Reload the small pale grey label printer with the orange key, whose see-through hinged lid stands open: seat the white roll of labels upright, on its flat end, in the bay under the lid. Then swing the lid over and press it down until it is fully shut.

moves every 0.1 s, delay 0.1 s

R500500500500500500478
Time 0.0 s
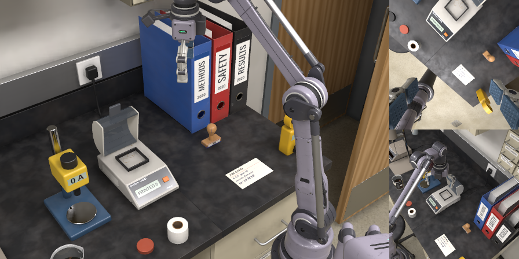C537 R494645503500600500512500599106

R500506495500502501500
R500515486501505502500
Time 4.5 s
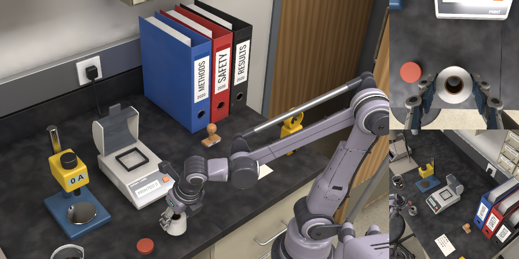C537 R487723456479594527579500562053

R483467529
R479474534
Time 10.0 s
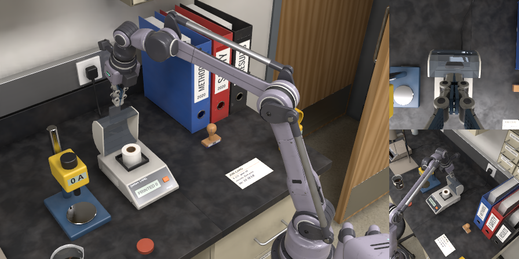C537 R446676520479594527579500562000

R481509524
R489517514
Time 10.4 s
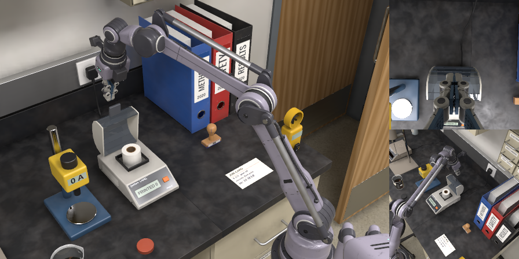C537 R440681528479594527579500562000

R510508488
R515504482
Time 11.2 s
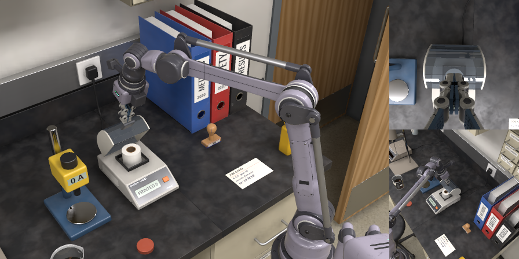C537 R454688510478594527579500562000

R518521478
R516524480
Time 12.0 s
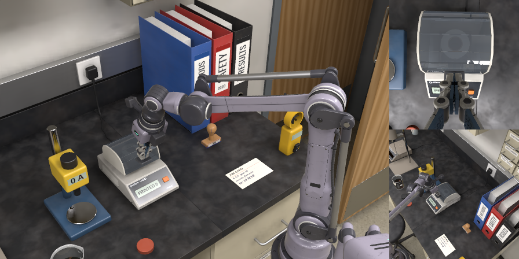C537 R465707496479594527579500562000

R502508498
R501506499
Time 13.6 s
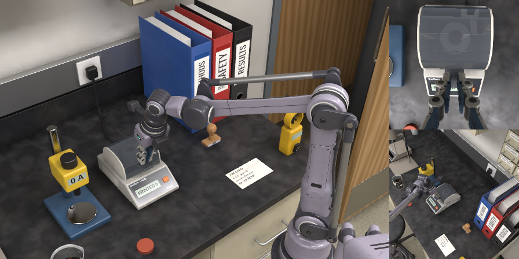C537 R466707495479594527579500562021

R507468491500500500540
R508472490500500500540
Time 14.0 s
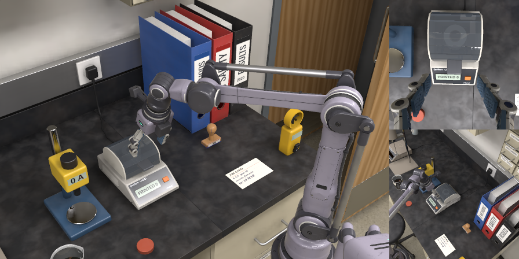C537 R469694491479594527579500562087

R503491496
hold
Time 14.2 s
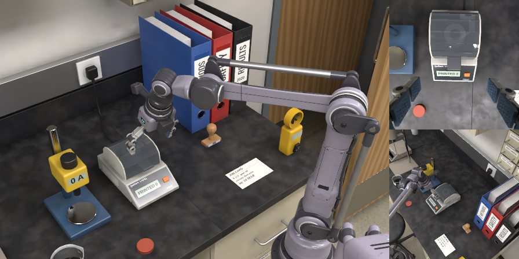C537 R470691489479594527579500562106

hold
hold
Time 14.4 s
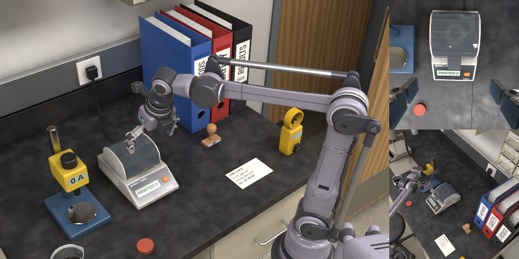C537 R470691489479594527579500561106

hold
hold
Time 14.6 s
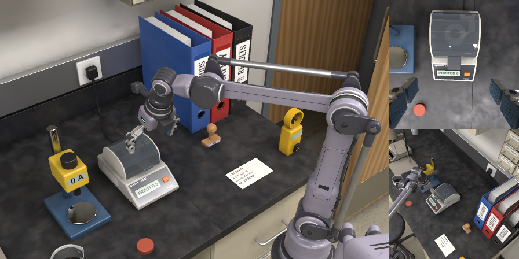C537 R470691489479594527579500562106

hold
hold
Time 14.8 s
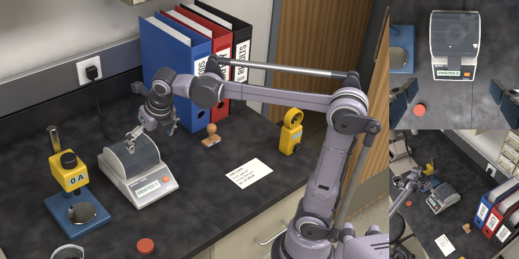C537 R470691489479594527579500562106

hold
hold
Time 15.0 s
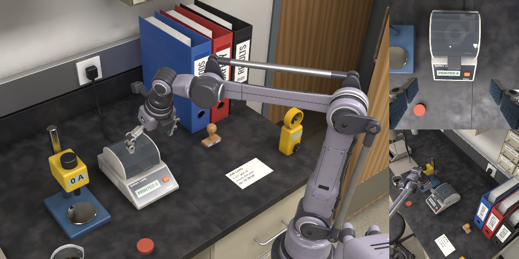C537 R470691489479594527579500562106

done
